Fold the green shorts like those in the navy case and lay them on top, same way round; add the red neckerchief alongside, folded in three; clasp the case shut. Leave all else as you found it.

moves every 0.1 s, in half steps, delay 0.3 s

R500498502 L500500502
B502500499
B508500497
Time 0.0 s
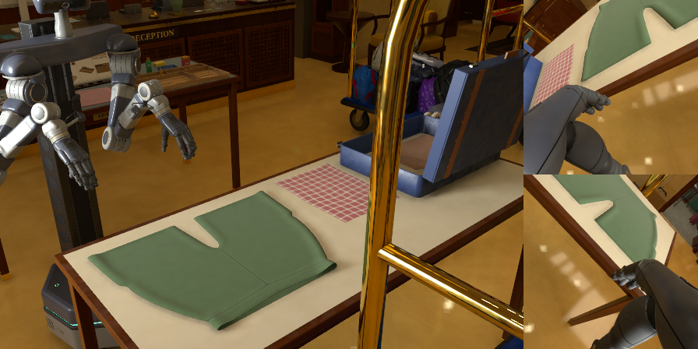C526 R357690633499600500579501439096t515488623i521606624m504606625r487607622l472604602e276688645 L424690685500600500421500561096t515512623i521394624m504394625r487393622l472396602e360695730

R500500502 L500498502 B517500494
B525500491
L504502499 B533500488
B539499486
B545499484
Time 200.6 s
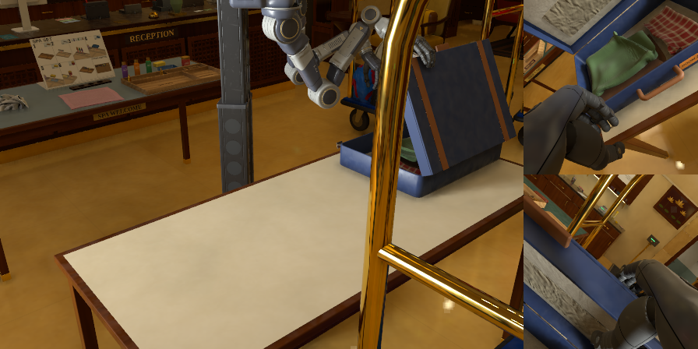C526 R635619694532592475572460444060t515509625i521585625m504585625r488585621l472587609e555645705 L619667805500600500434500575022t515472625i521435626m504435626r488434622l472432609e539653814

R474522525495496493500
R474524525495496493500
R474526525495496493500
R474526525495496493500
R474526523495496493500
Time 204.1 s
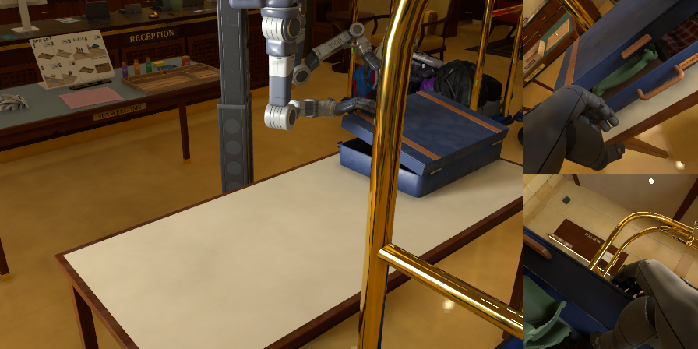C526 R605677730577554466550416478061t515508625i521585625m504585625r488585621l472587609e517657683 L619667805500600500434500575022t515472625i521435626m504435626r488434622l472432609e539653814

R495504497498500498500t498502500i500498500
R491506497497500496500t498500500i500499500
R490508500499500496500t498499500m500501500
R490508500499498496500
R490508500499498496500t499500500
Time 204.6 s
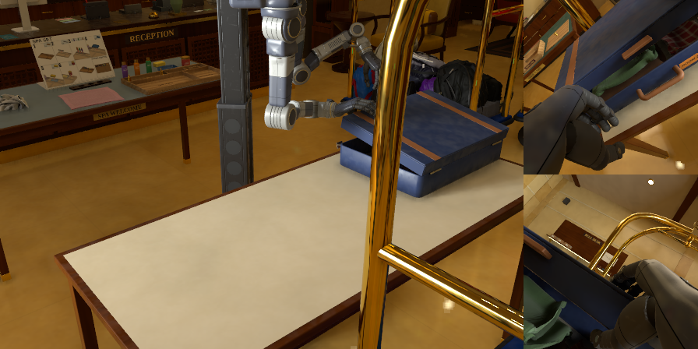C526 R605678730578553466549415479058t516510625i521584625m504583625r488580621l472581609e518657683 L619667805500600500434500575022t515472625i521435626m504435626r488434622l472432609e539653814

R488508502499498496500i500501500
R488508502497498496500i500502500m500501500r500506500l500506500
R488508502497500496500t499502500
hold
Rt499503500
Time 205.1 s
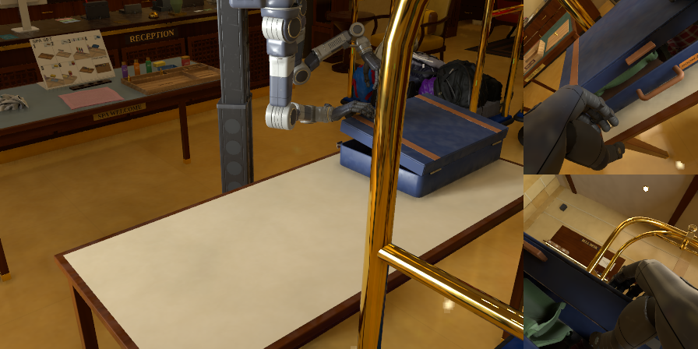C526 R603680731580549466545413481061t516507625i521583625m504584625r488580621l472581609e518657684 L619667805500600500434500575022t515472625i521435626m504435626r488434622l472432609e539653814

R498500498500500500500
R496502499t498504499
R492502501
R490504502500500498500
R490504502t499503500
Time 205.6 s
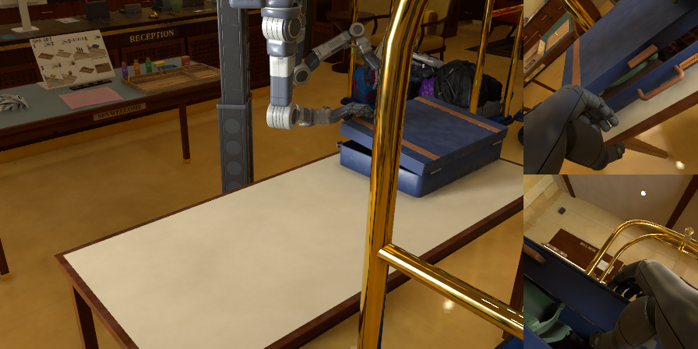C526 R602682731581547465543412482062t516507625i521585625m504585625r488585621l472587609e519657685 L619667805500600500434500575022t515472625i521435626m504435626r488434622l472432609e539653814

R490504502500498500500
R488502502502498500500
R488502502502500498500t499503501
R488500502500500498500
R489500504
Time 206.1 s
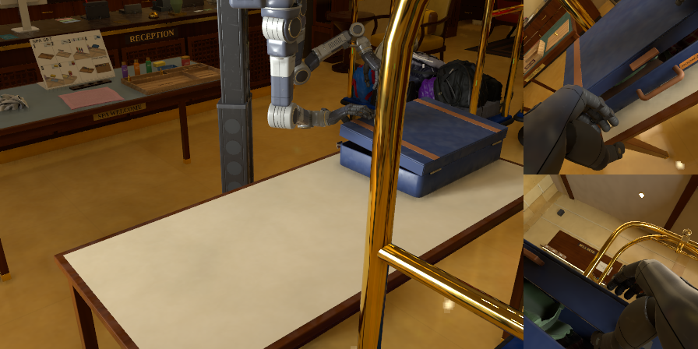C526 R600683732582545465542411483061t515509624i521585625m504585625r488585621l472587609e520657685 L619667805500600500434500575022t515472625i521435626m504435626r488434622l472432609e539653814

R489500504
R489500504500500498500t500503500
R491502504
R493502505
R493504505
